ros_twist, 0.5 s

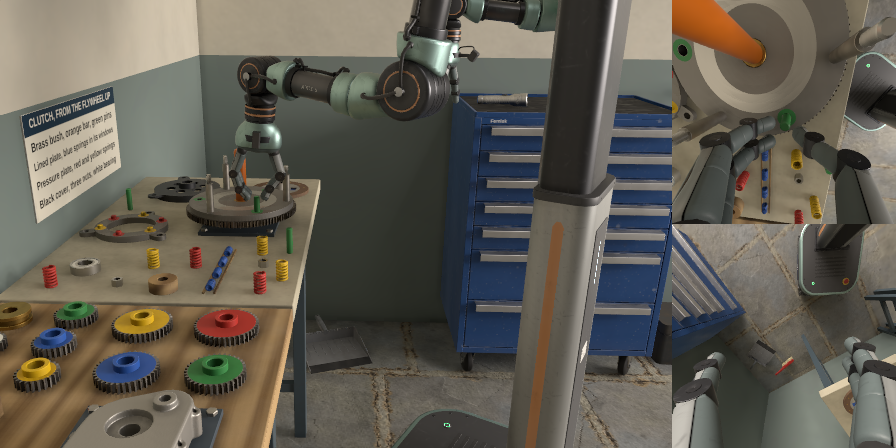R 301 -339 227, 0 0 -100, 0 100 0, 126, tips 0 -75 146, 12 74 147, -12 74 147. L 449 252 99, 9 1 -100, -86 -51 -9, 18, tips 0 18 145, 12 -18 147, -12 -17 146. Base. Camera -346 1207 455, 51 -80 -32, -84 -54 1

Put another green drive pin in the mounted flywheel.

right_twist: {linear: {x: 0.000, y: 0.000, z: 0.000}, angular: {x: 0.00, y: 0.00, z: 0.00}}
right_gripper: {position: 0.126}
right_thumb: {thumb_x: 0.000, thumb_y: 0.000, thumb_z: 0.000}
right_index: {index_x: 0.000, index_y: 0.000, index_z: 0.000}
right_middle: {middle_x: 0.000, middle_y: 0.000, middle_z: 0.000}
left_twist: {linear: {x: 0.012, y: 0.091, z: 0.126}, angular: {x: -0.02, y: 0.11, z: 0.32}}
left_gripper: {position: 0.022}
left_thumb: {thumb_x: 0.000, thumb_y: 0.002, thumb_z: 0.000}
left_index: {index_x: 0.000, index_y: -0.002, index_z: 0.000}
left_middle: {middle_x: 0.000, middle_y: -0.003, middle_z: 0.000}
cmd_vel: {linear: {x: 0.000, y: 0.000}, angular: {z: 0.000}}
